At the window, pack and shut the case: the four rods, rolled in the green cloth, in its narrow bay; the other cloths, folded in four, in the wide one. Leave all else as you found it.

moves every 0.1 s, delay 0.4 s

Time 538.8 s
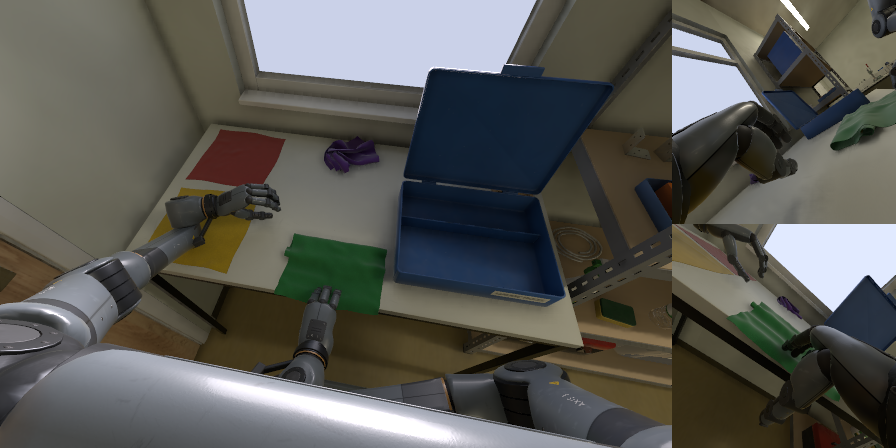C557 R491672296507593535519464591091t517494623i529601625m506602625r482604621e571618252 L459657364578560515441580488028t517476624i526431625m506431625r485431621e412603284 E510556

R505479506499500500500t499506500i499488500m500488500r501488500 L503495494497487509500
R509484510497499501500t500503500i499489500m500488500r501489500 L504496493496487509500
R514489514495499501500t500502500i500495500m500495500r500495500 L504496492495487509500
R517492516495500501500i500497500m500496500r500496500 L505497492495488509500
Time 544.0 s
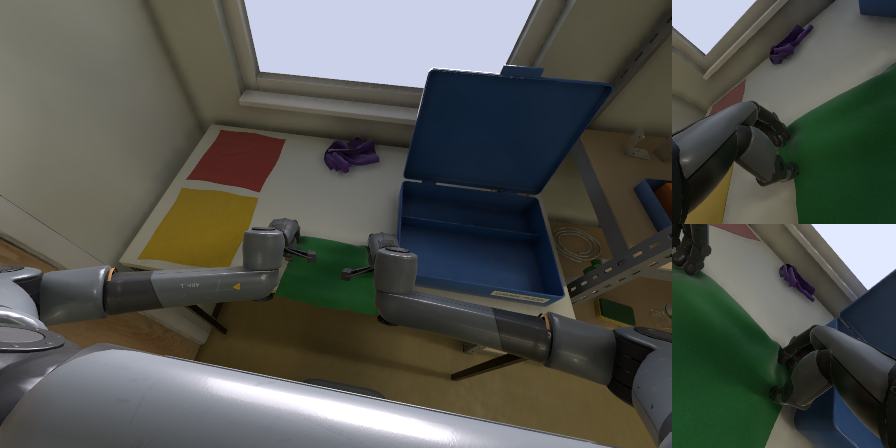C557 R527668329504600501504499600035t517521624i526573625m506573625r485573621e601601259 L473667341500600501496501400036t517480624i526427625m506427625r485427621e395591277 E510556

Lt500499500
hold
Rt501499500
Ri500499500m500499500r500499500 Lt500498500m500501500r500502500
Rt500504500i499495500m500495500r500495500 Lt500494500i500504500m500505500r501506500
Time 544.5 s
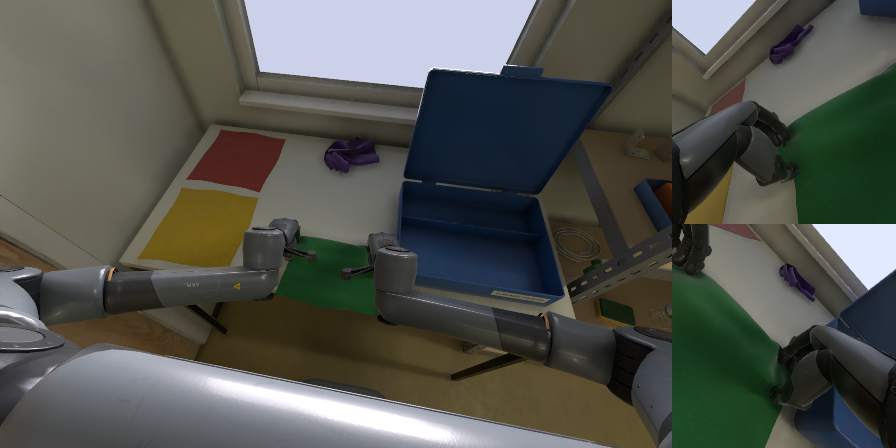C557 R527668329504600501504499600035t517521624i526573625m506573625r485573621e601601259 L473667341500600501496501400036t517480624i526427624m506427625r485427621e395591278 E510556

R500503500
Ri499495500m500495500r500495500 Li500504500m500505500r501506500
Rt500504500i499494500m500495500r500495500 Lt500495500i500504500m500505500r501506499
Rt500504500i499494500m500495500r500495500 Lt500495500i500504500m500505500r501506499
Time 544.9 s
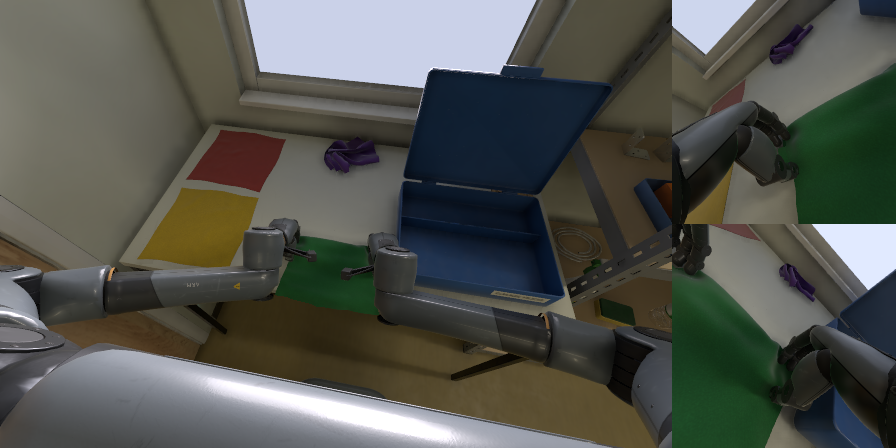C557 R527668329504600501504499600035t517521623i526573625m506573625r485573621e601601259 L473667341500600501496501400036t517480624i526427624m506427625r485427621e395591278 E510556

Rt501504500i499494500m500495500r500495500 Lt500495500i500504500m500505500r501506500
R500504499499500500500t501505500i499493500m500495500r500495500 Lt501494500i500504500m500505500r500505500
Rt500505500i499493500m500495500r500495500 Lt501493500i500504500m500505500r500505500
R500503499t500505500i499493499m500495500r500495500 Lt501493499i500505500m500506500r500505500
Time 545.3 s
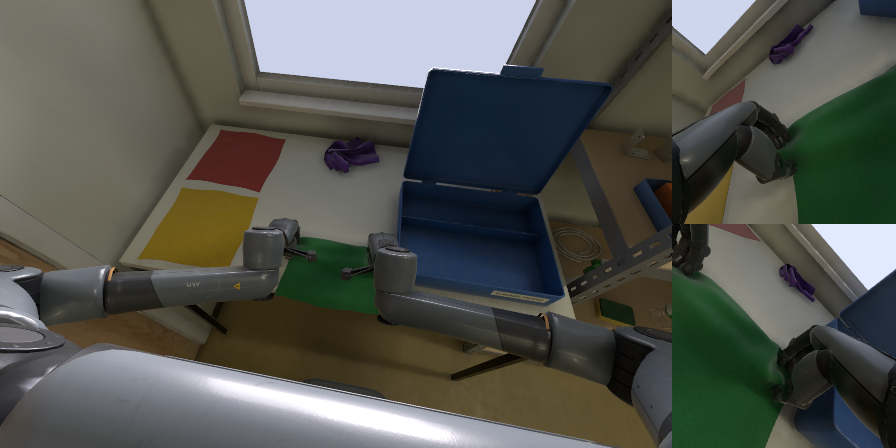C557 R527668329504600501504499600027t516524624i525568625m506567625r486567621e601601259 L473667341500600501496501400027t516475624i526431624m506433625r486435621e395591278 E510556

Rt500505500i499492499m500495500r500495500 L499503500t500492499i500505500m500506500r500505500
R501504500t500505500i499492499m500495500r500495500 Lt500493499i500505500m500506500r500505500
Rt500505500m500495500r500494500 Lt500495500i500505500m500506500r500505500
R501503499t500506500m500494500r500494500 Lt500495500i500505500m500506500r500505500
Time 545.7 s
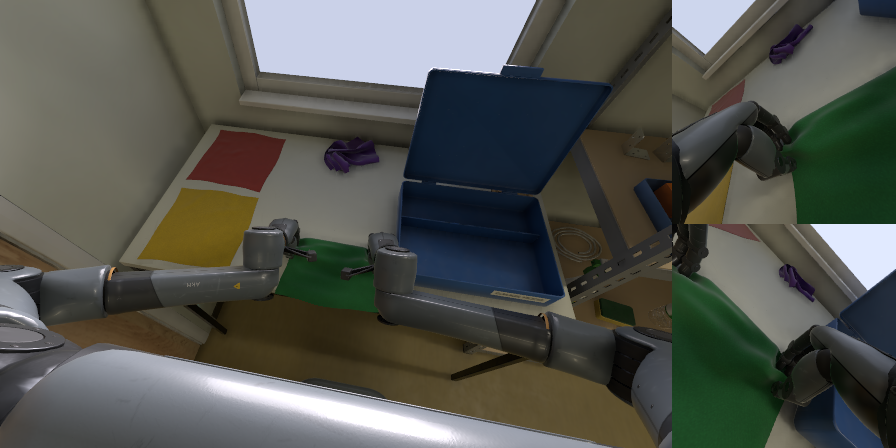C557 R527668329503600501504499600016t517529624i525562626m506560625r486561621e601601259 L474667341500600501496501400017t516471624i525436625m506439625r486441621e395591278 E510556

Rt500507500i500499500m500494500r501494500 Lt500494500i499506500m500507499r500505500
Rt500507499i500500499m500494499r500495500 Lt500493500i499507500
Rt500508499 Lt501497499i499508499
Rt500506499i500498499m500498499 Lt501488496i499508497m500506497
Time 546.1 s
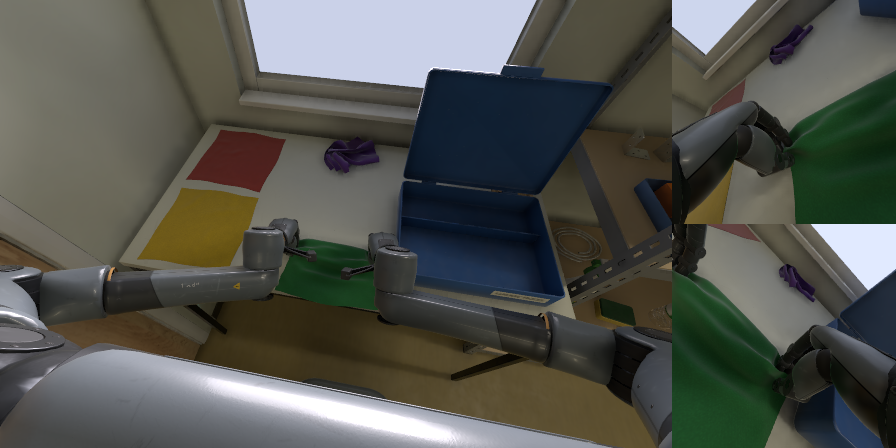C557 R527668329503600501504499600005t517533624i524555625m506554625r487555621e601601259 L473667341500600501496501400005t517465624i525440625m506446625r487447621e395590277 E510556

Rt501513496i499492498m500496498 Lt503477492i499513495m500509496
Rt503523491i499487495m500493496 Lt504468487i499517492m500511494
Rt504529487i499483493m500491495 Lt504468486i499517492
Lm500512494
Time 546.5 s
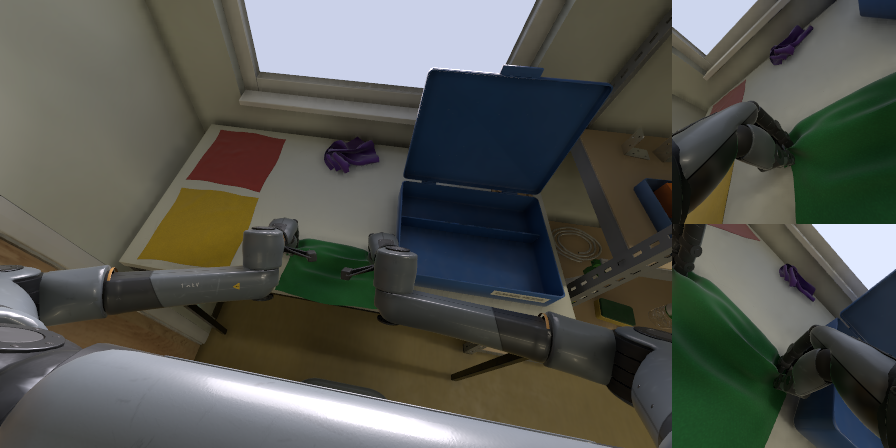C557 R527668329503600501504499600000t516536624i524555625m506550625r487548621e601601259 L474666341501600501496501400002t516464625i524443626m506449626r487452621e395590278 E510556

R500503500 L500503500
Rm500491495 Li499517493
R500503499 L500503499t505469487
R499503499
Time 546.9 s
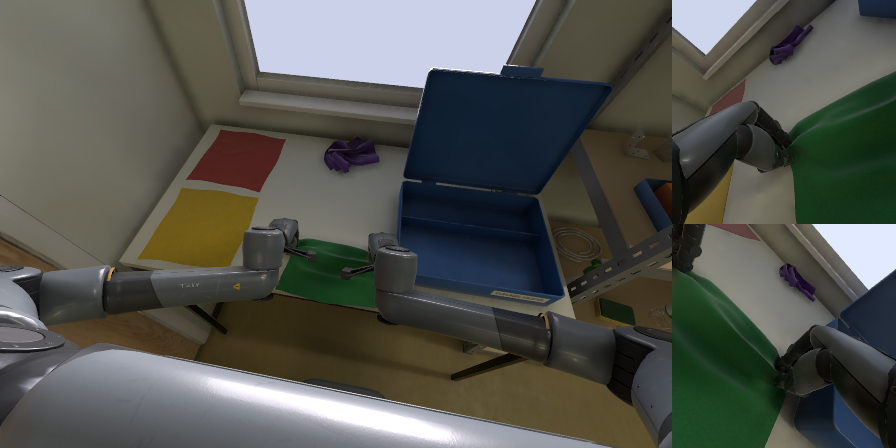C557 R527668329503600501504499600000t517539624i524553625m506550625r487548621e601601259 L474667341500600501496501400000t516462624i524446625m506449626r487452621e395590278 E510556

L501504499
R499503499
L501503499
R499504499
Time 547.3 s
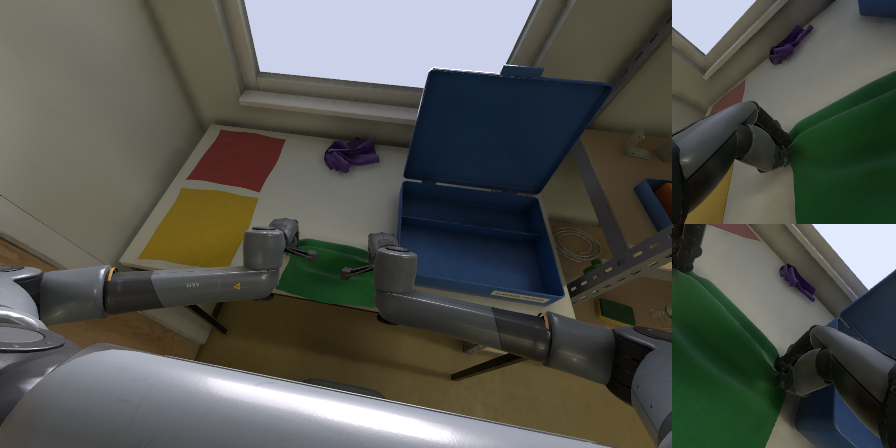C557 R526668329504600501504499600000t517539624i524553625m506550625r487548621e601601259 L474667340500600501496501400000t516462624i524446625m506449626r487452621e395591278 E510556

L501503499
R499503499
hold
L500504499
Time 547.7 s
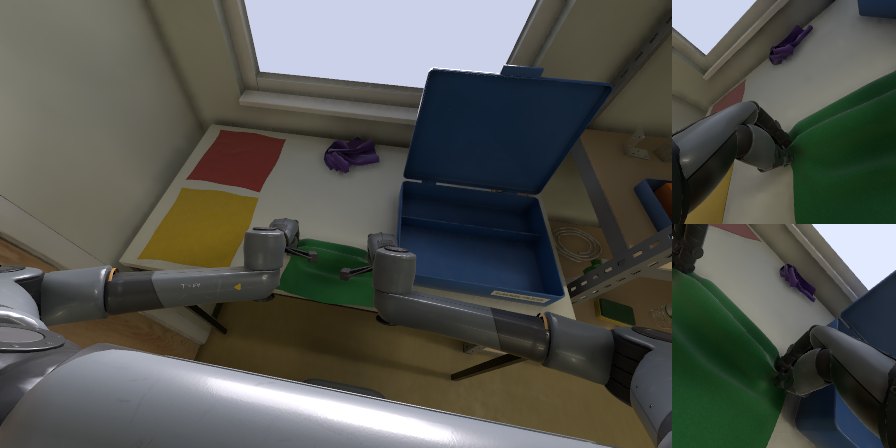C557 R526668329504600501504499600000t516539624i524553625m506550625r487548621e601601259 L474667340500600501496501400000t516462625i524446625m506448626r487452621e395591278 E510556

hold
L500503499
hold
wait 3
L500504499
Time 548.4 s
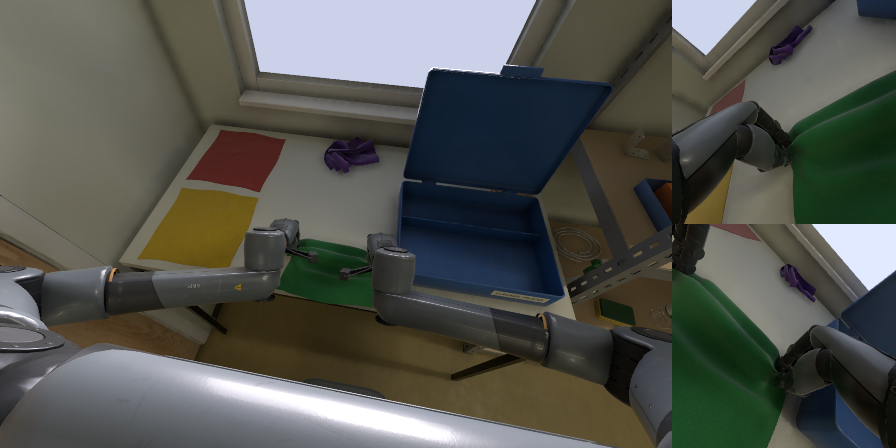C557 R526668328504600501504499600000t516539624i524553625m506550625r487548621e600601259 L474667340500600501496501400000t516462625i524446625m506448626r487452621e395591277 E510556

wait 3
R499501500 L500502499
R499500500 L500501499
R499498500 L501498499
R500495499 L501495499
R500493500 L501493500
R500491500 L501491500
R499491500 L500491500
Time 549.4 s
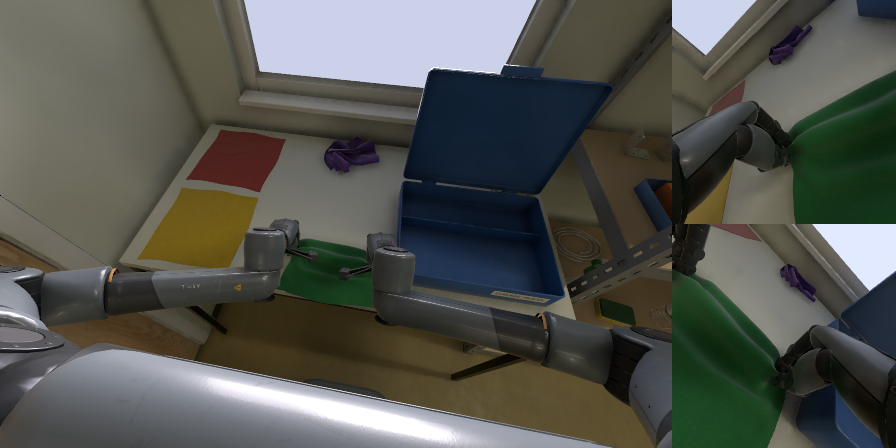C557 R526667328504600500504499600000t516539624i524553625m506550625r487548621e600601259 L474666340500600501496501400000t516462625i524446625m506448627r487452621e395591277 E510556

R499492500 L500492500
R499492500 L501492500
R500493500 L501493500
R500495500 L500494500
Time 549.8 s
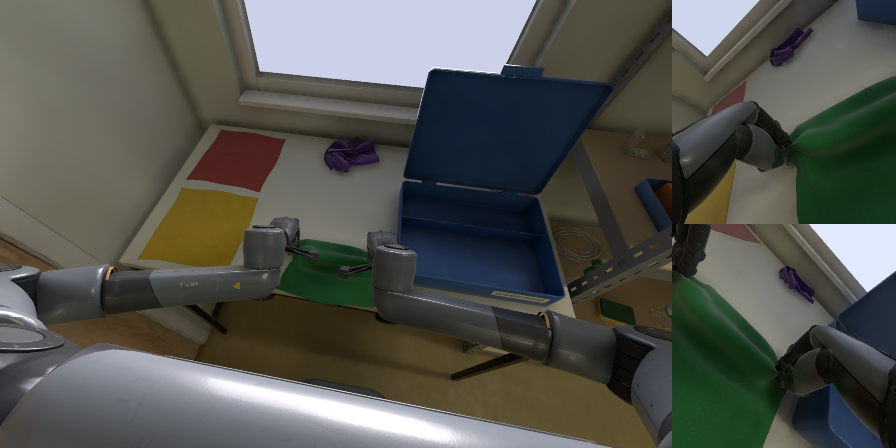C557 R526665328504600500504499600000t516539624i524553625m506550625r487548621e601600259 L475664339500600500496500400000t516462625i524446625m506448627r487452621e394590277 E510556

R500496500 L500496500
hold
L500499500
hold
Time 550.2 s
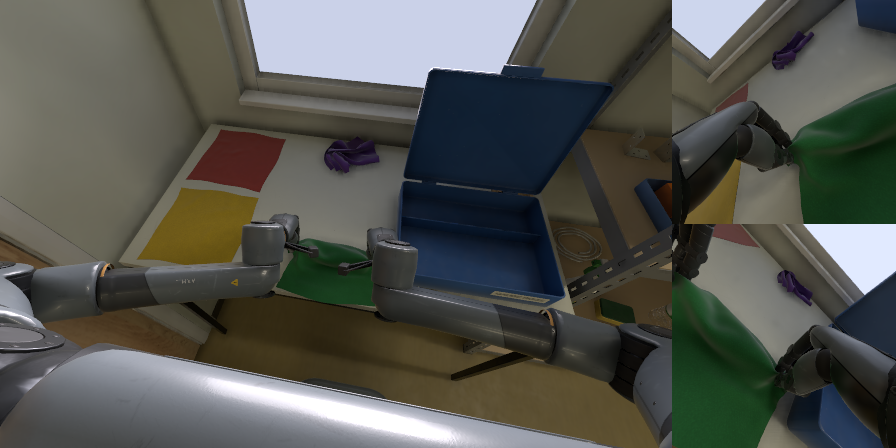C557 R525661328504600500504500600000t516539624i524553625m506550625r487548621e601600259 L475660339500600500496500400000t516462625i524446625m506448627r487452621e394589277 E510556

hold
hold
R500499500 L500499500
R500497500 L500497500
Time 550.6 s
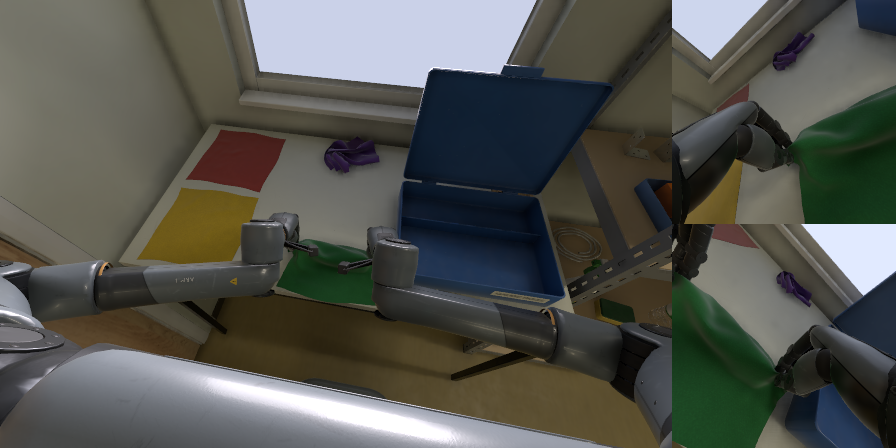C557 R525660328504600500504500600000t516539624i524553625m506550625r487548621e602600259 L475659339500600500496500400000t516462625i524446625m506448627r487452621e393588278 E510556

R500495500 L500495500
R501494499 L499494500
R501494499 L499494500
R500494500 L500493500
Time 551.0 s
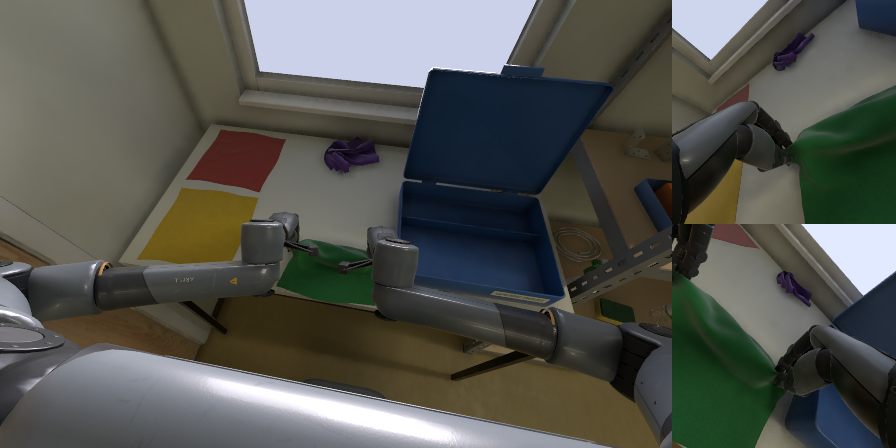C557 R525660328504600500504500600000t516539624i524553625m506550625r487548621e602600259 L475659339500600500496500400000t516462625i524446625m506448627r487452621e393588278 E510556

R500495500 L500494500
R500497500 L500496500
R500498500
hold
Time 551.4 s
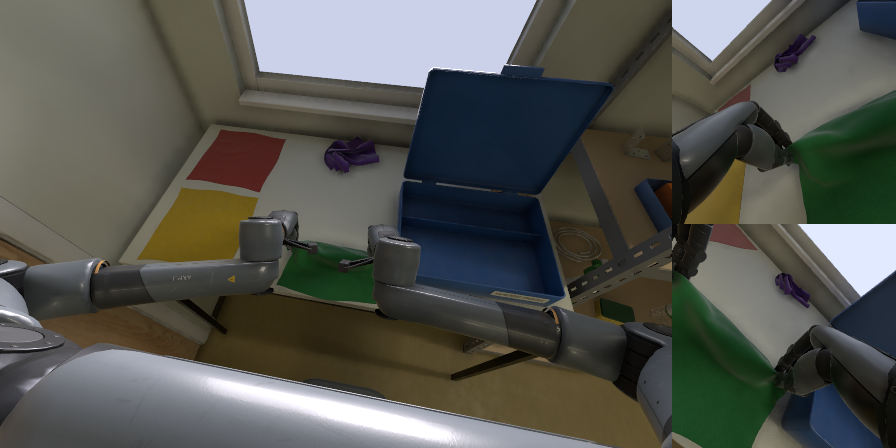C557 R526658328504600500504500600000t516539624i524553625m506550625r487548621e602599259 L474657339500600500496500400000t516462625i524445625m506448627r487452621e393587278 E510556

hold
hold
hold
hold
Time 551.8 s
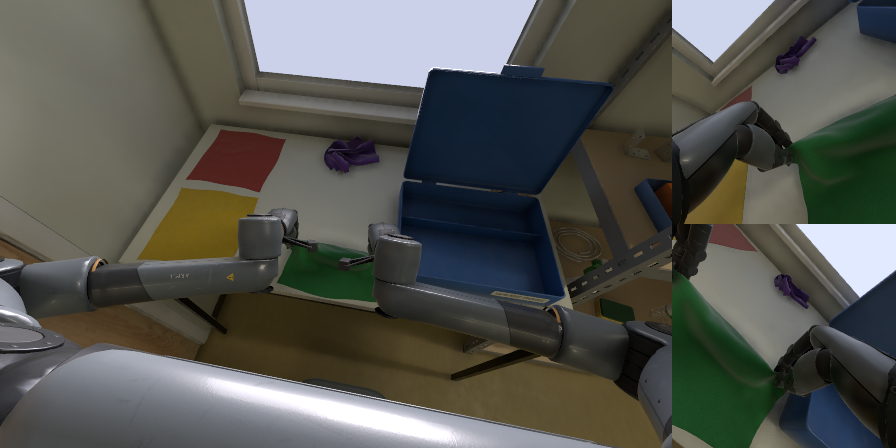C557 R525656328504600500504500600000t516539624i524553625m506550625r487548621e602599260 L475655339500600500496500400000t516462625i524445625m506448627r487452621e392587278 E510556

hold
hold
hold
hold
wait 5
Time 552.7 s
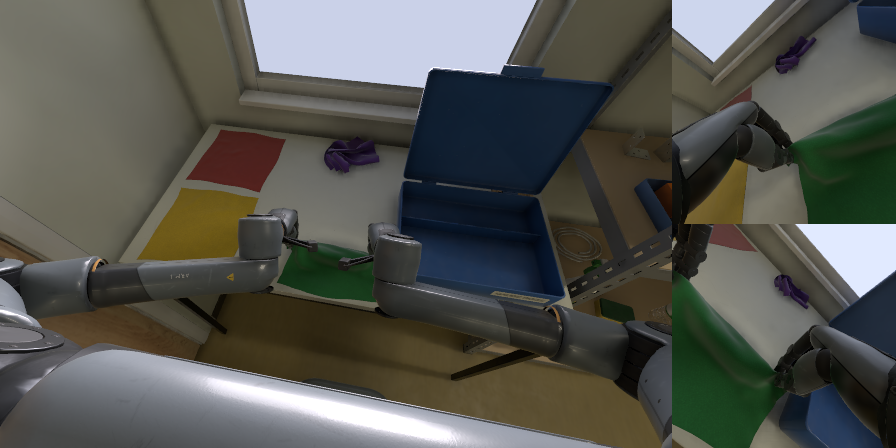C557 R525656328504600500504500600000t516539624i524553625m506550625r487548621e602599260 L475656339500600500496500400000t516462625i524445625m506448627r487452621e393587278 E510556

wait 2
R500498499 L500498500
R500497499 L500497500
R500495500 L499496500
R500494500 L500495499
R500493500e503496503 L500495499
R500493500 L500495500
R500494500 L500496501
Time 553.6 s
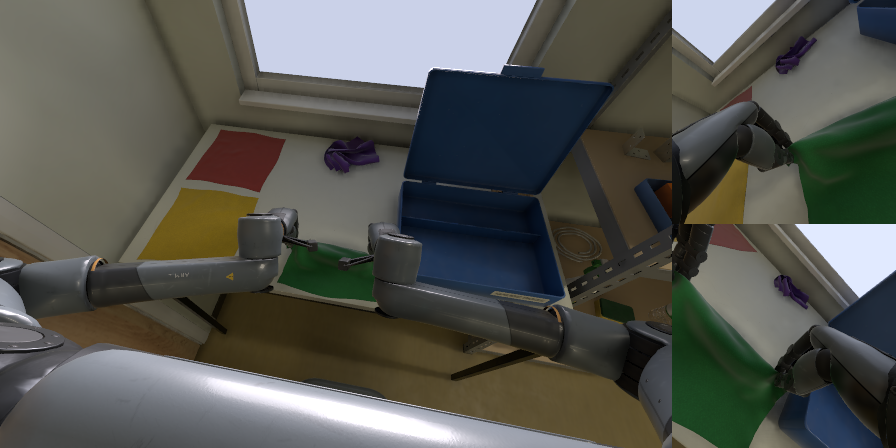C557 R525656328504600500504500600000t516539624i524553625m506550625r487548621e602599260 L474655339500600500496500400000t516462625i524445625m506448627r487452621e392587278 E510556

R501496500 L500496500
hold
R500499499
hold
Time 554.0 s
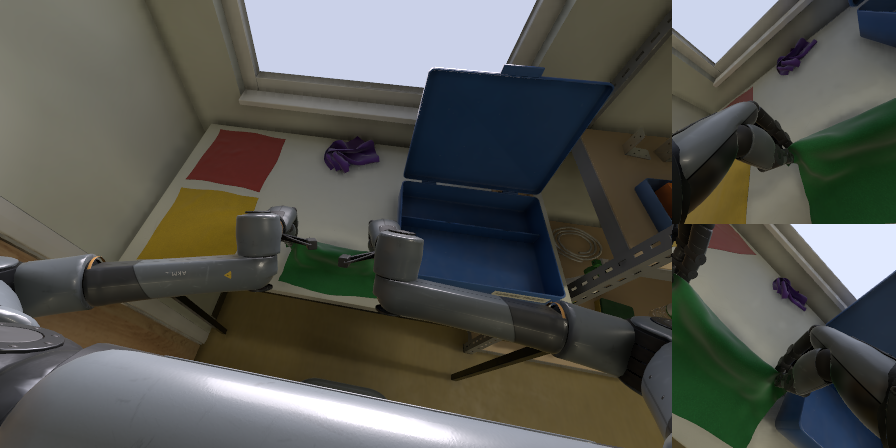C557 R525653328504600500504499600000t516539624i524553625m506550625r487548621e603597261 L474653339500600500496500400000t516462625i524445625m506448627r487452621e392586278 E510556

hold
hold
hold
hold
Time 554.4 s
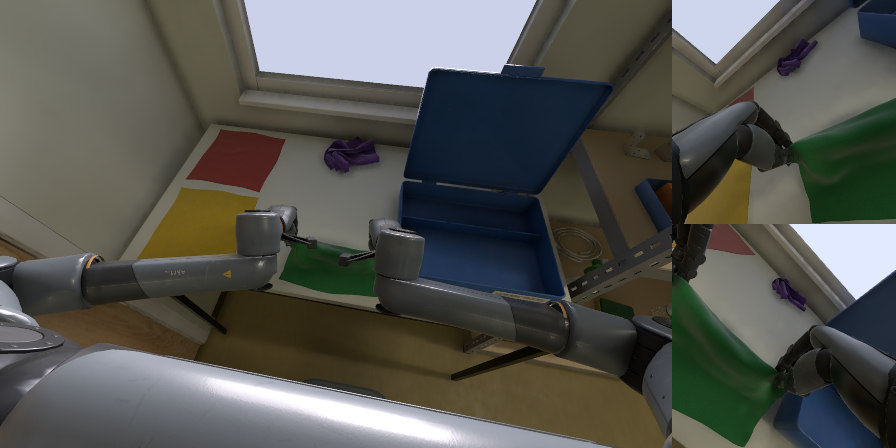C557 R525652328504600500504500600000t516539624i524553625m506550625r487548621e603597261 L474652339500600500496500400000t516462625i524445625m506448627r487452621e392585278 E510556

R500499500
hold
hold
hold
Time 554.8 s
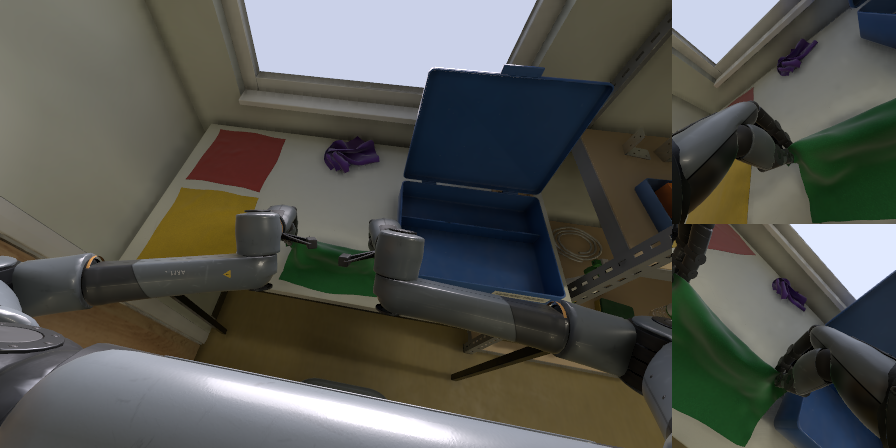C557 R525652328504600500504500600000t516539624i524553625m506550625r487548621e603597261 L474652339500600500496500400000t516462625i524445625m506448627r487452621e392585278 E510556

hold
R500499499
hold
hold
hold
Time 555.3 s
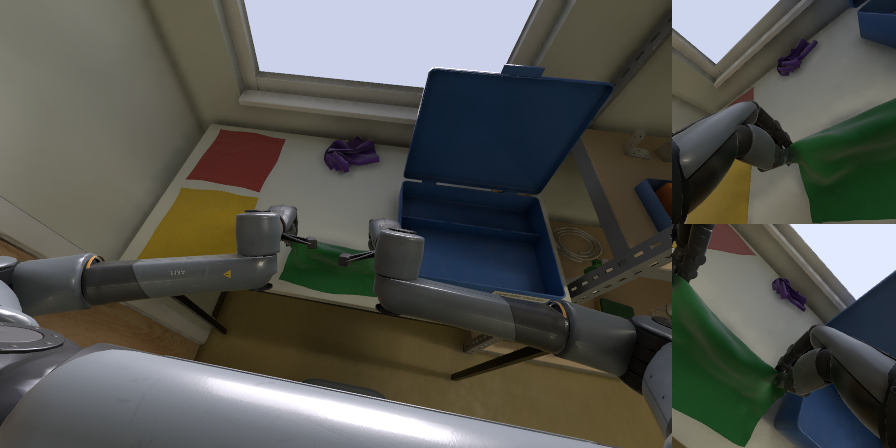C557 R525652328504600500504500600000t516539624i524553625m506550625r487548621e603597261 L474652339500600500496500400000t516462625i524445625m506448627r487452621e392585278 E510556

R501498500 L500498500
R501496500 L500496500
R500494500 L500494500e498494503
R500492500 L500492500
R500491501 L500491501
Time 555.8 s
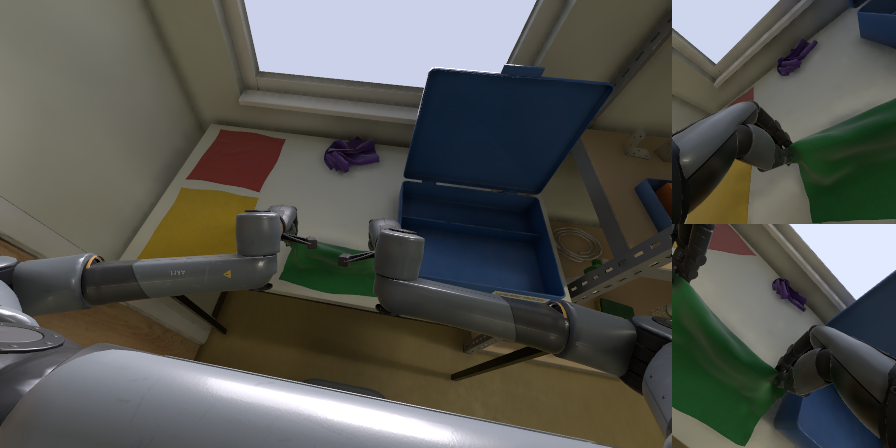C557 R525652328504600500504500600000t516539624i524553625m506550625r487548621e603597261 L474652339500600500496500400000t516462625i524445625m506448627r487452621e392585278 E510556

R500491501 L500490501499500500500
R500490500 L500489501
R500489500 L500489500
R500489500 L500489500
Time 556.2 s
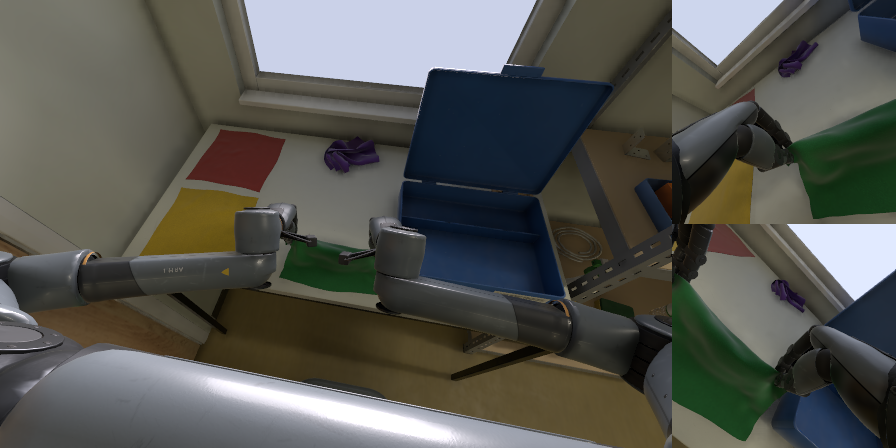C557 R526650328504600500504500600000t516539624i524553625m506550625r487548621e604596261 L475650339500600501496501400000t516462625i524445625m506448627r487452621e391584279 E510556

R500490500 L500489500
R500490500 L500489501501500500500
R500490501501500500500 L500489501
R500490501e503495503 L500489500501500500500
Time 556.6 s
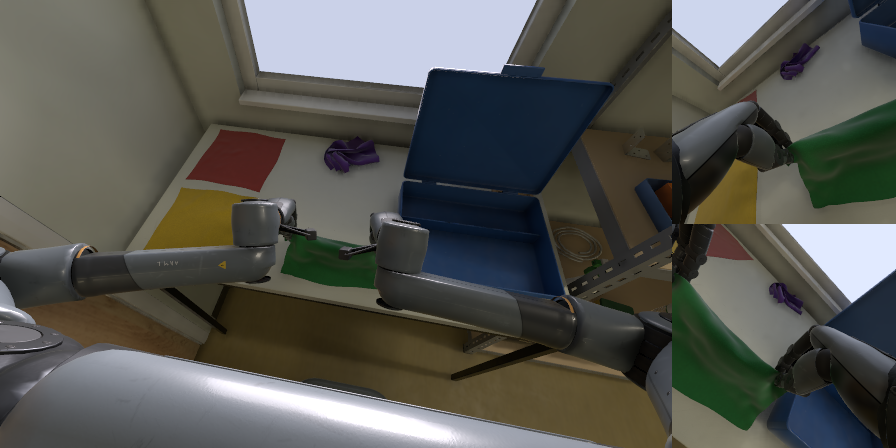C557 R526646328504600500504500600000t516539624i524553625m506550625r487548621e604596261 L475646340500600500496500400000t516462625i524445625m506448627r487452621e391582280 E510556

R500490500501500500500 L500490500501500500500
R500490500501500500500 L500491501502500500500
R501491500502500500500 L500491500
R501494500 L500493500501500500500
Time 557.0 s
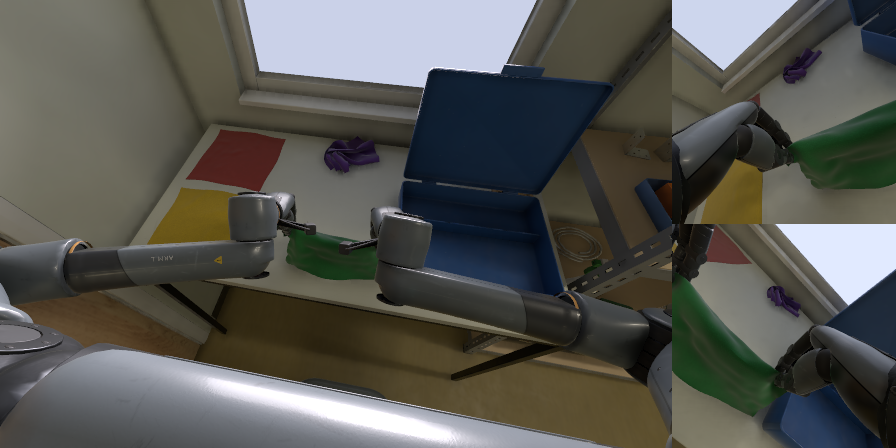C557 R526642329504600501504499600000t516539624i524553625m506550625r487548621e604595262 L475641340500600501496501400000t516462625i524445625m506448627r487452621e390580280 E510556

R500496500 L500495500
hold
L500499500
hold
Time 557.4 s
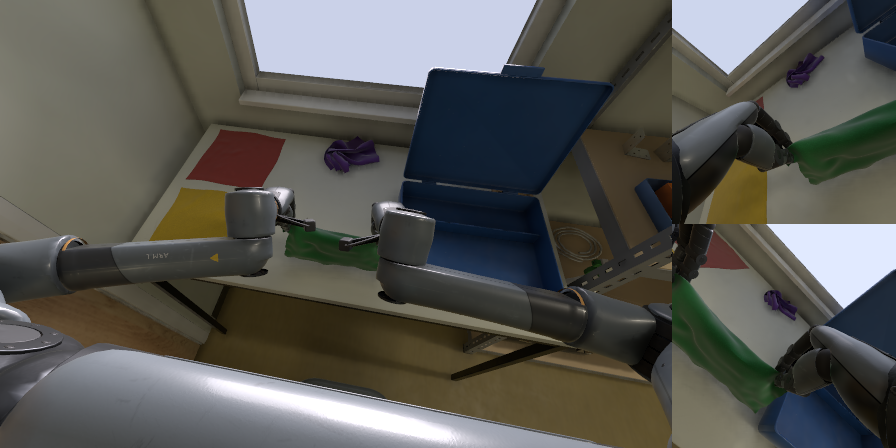C557 R526638329504600503504497600000t516539624i524553625m506550625r487548621e605593263 L475637340500600503496503400000t516462625i524445625m506448627r487452621e389579280 E510556

hold
hold
hold
hold
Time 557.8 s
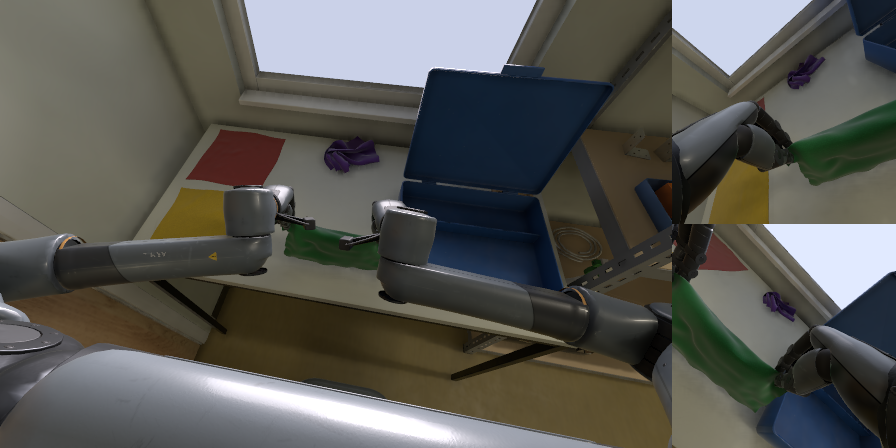C557 R526637329504600503504497600000t516539624i524553625m506550625r487548621e605593263 L475636341500600503496503400000t516462625i524445625m506448627r487452621e389578280 E510556

hold
hold
hold
hold
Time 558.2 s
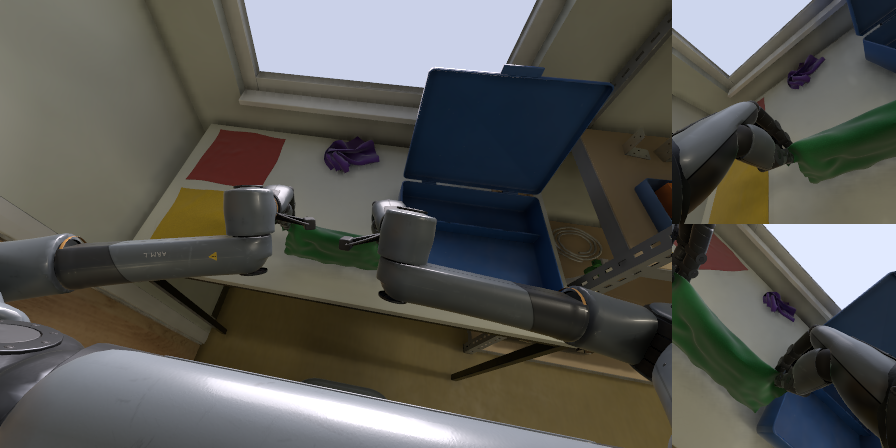C557 R526637329504600503504497600000t516539624i524553625m506550625r487548621e605593263 L475636341500600503496503400000t516462625i524445625m506448627r487452621e389578280 E510556

hold
hold
hold
hold
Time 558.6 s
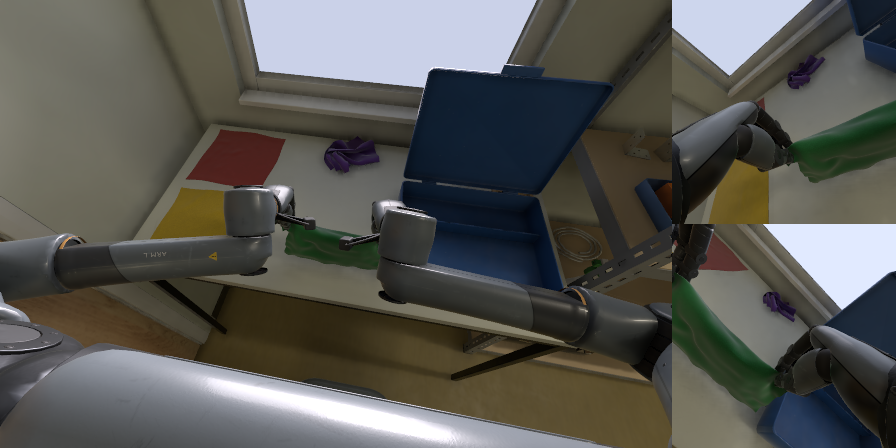C557 R526637329504600503504497600000t516539624i524553625m506550625r487548621e605593263 L475636341500600503496503400000t516462625i524445625m506448627r487452621e389578280 E510556

hold
hold
hold
hold
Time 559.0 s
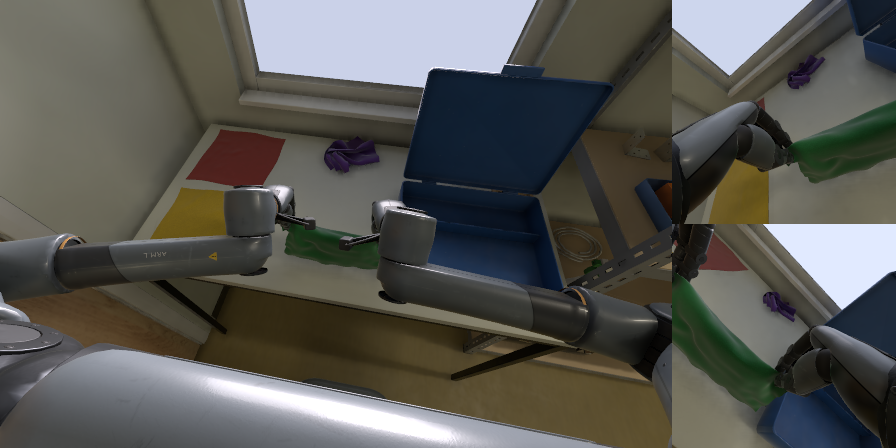C557 R526637329504600503504497600000t516539624i524553625m506550625r487548621e605593263 L475636341500600503496503400000t516462625i524445625m506448627r487452621e389578280 E510556

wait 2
R500496500 L500497500
R500493500 L500494500
R501489500 L500491501
R501487501501500500500 L501488501501500500500
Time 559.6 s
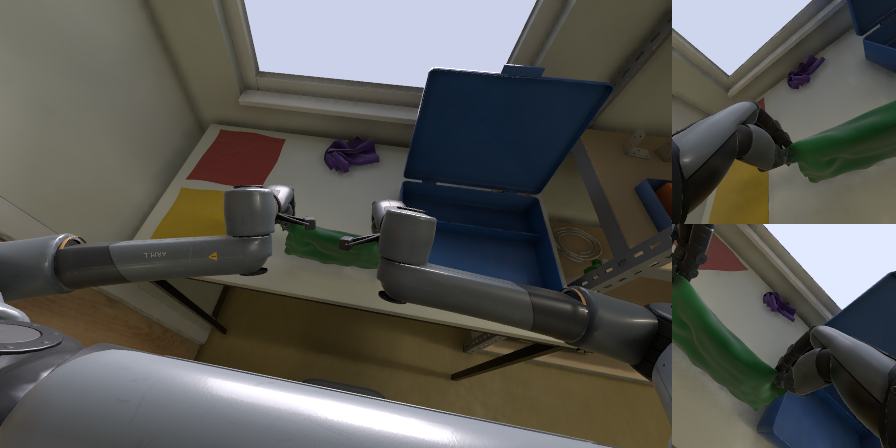C557 R526637329504600503504497600000t516539624i524553625m506550625r487548621e605593263 L475636341500600503496503400000t516462625i524445625m506448627r487452621e389578280 E510556

R501483503 L501485502
R501481504502500500500 L501484504501500500500e499491505
R502481506 L502484505502500500500
R502482507502499500500 L502484505
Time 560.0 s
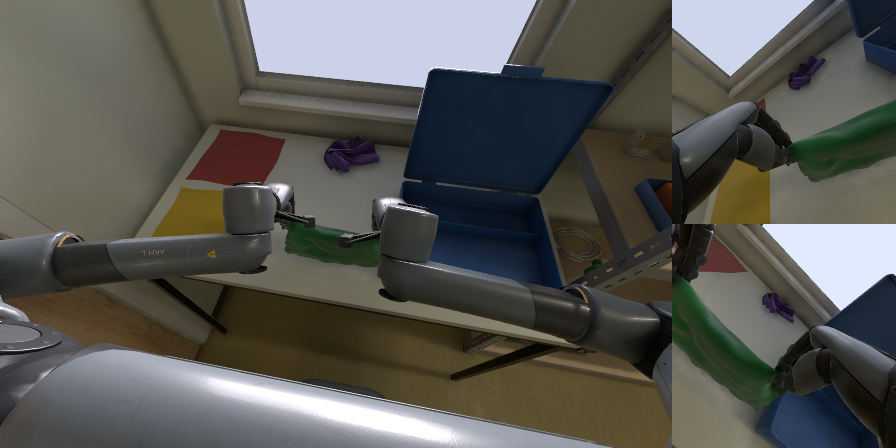C557 R526634329504600503504497600000t516539624i524553625m506550625r487548621e605592264 L475634341500600503496503400000t516462625i524445625m506448627r487452621e389578280 E510556

R503483509503499500500 L502484505502500500500
R504485510503499500500e504491504 L502485506503500500500
R505486512503498500500e506489503 L504486507503499500500
R507488513503497500500 L505487508503497500500
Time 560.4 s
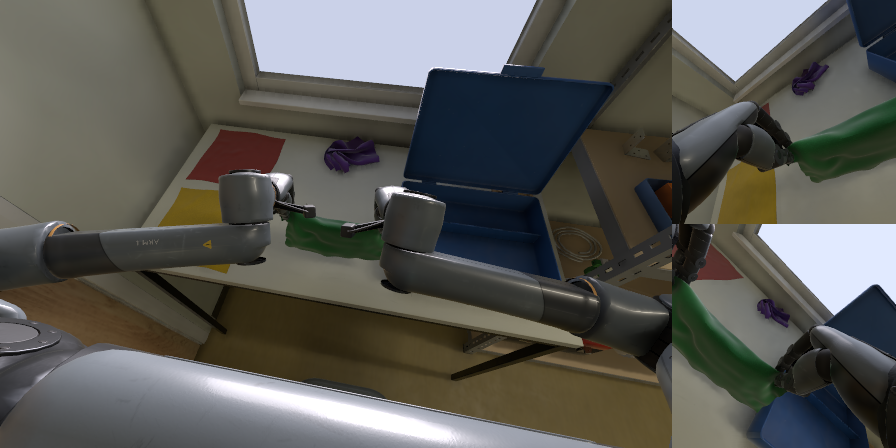C557 R526627331504600506504494600000t516539624i524553625m506550625r487548621e606590265 L475628342500600505496505400000t516462625i524445625m506448627r487452621e389575282 E510556

R508490514504496500500 L507488509504496500500
R508491515504496500500 L508488509504496500500
R507492514503496500500 L507490508504496500500
R506494512503497500500 L506492508504496500500
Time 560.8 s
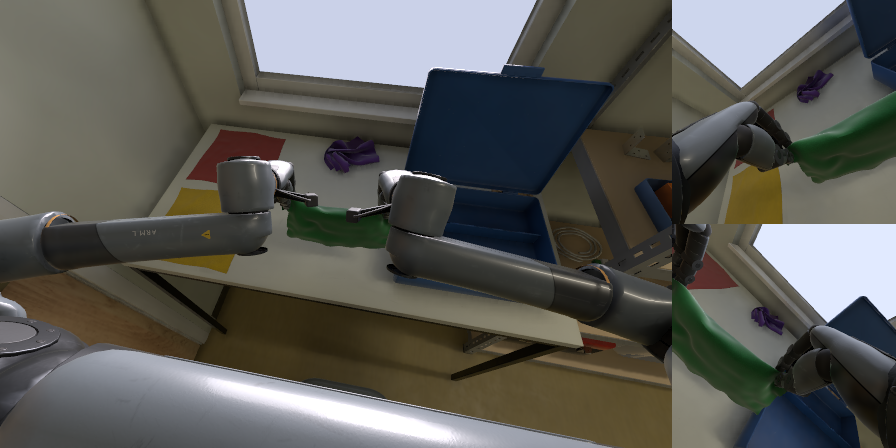C557 R528621336504599510502490599000t516539624i524553625m506550625r487548621e607587267 L476622345500600509496509400000t516462625i524445625m506448627r487452621e390574284 E510556

R505496509503498500500 L504495506503497500500
R503498505502498500500 L503496504502498500500
R502499502
L501499500501499500500
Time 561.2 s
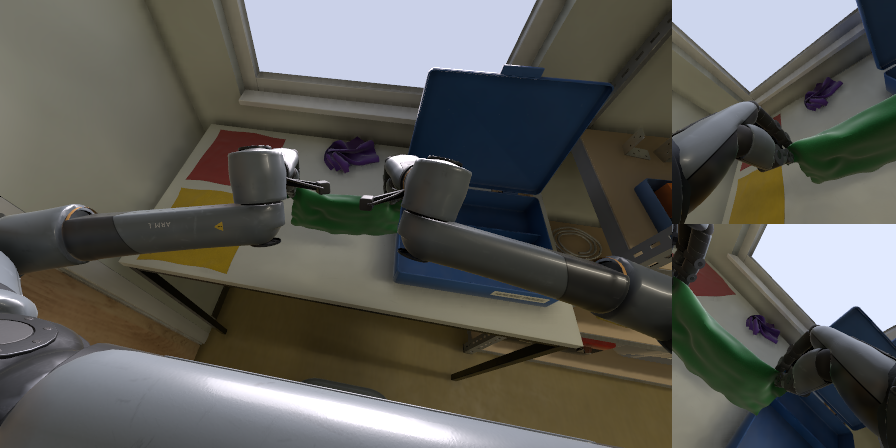C557 R531617342503599515496485599000t516539624i524553625m506550625r487548621e610584266 L479617349499599514502514401000t516462625i524445625m506448627r487452621e393576288 E510556

hold
hold
hold
B500500494
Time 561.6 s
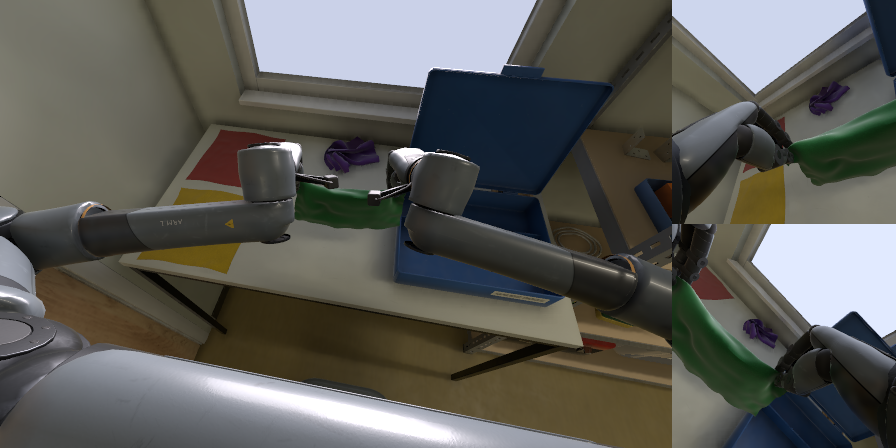C557 R533616345503598518493483598000t516539624i524553625m506550625r487548621e611583266 L481616351499598517506517402000t516462625i524446625m506448627r487452621e396578290 E510556

B500500480
B500500461
R502499499 L502499499 B500500446
B500500439
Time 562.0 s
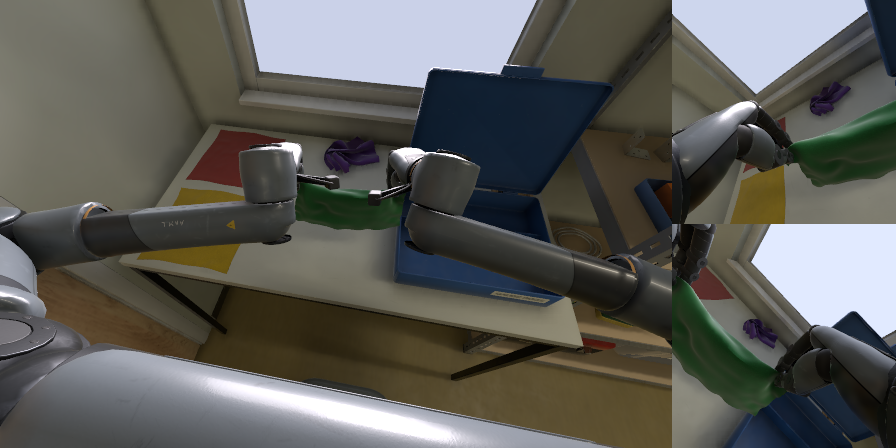C557 R533616345503598518493483598000t516539624i524553625m506550625r487548621e611583266 L481616351499598518506518402000t516462625i524446625m506448627r487452621e396578290 E510556

R503499499 B500500442
L500499500 B500500452
R498499500 B500500470
B500500488
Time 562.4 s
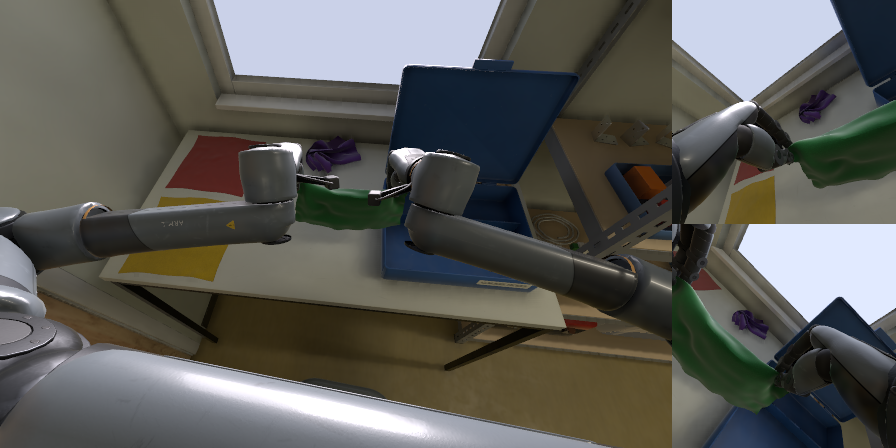C557 R533616345503598518493483598000t516539624i524553625m506550625r487548621e611583265 L481616351499598518507518402000t516462625i524446625m506448627r487452621e397578290 E510556

R497499500500500500500 L497500499
hold
hold
hold
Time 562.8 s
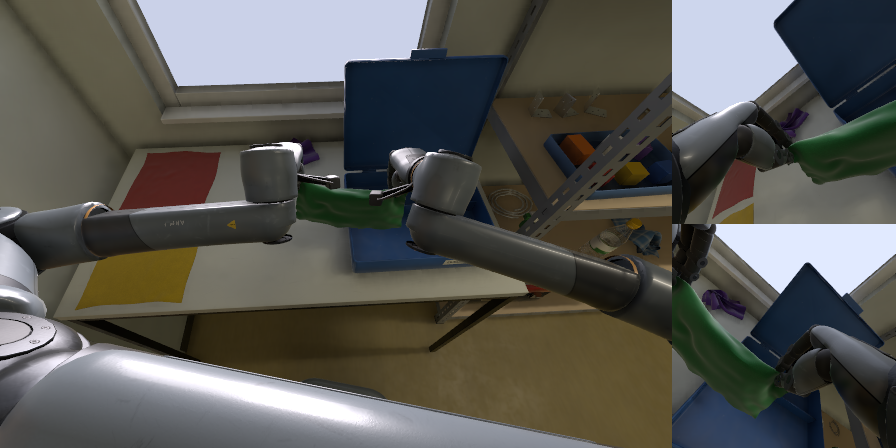C557 R533616345502598518493483598000t516539624i524553625m506550625r487548621e610583265 L481616352498598518507518402000t516462625i524446625m506448627r487452621e396579290 E510556

hold
hold
hold
hold
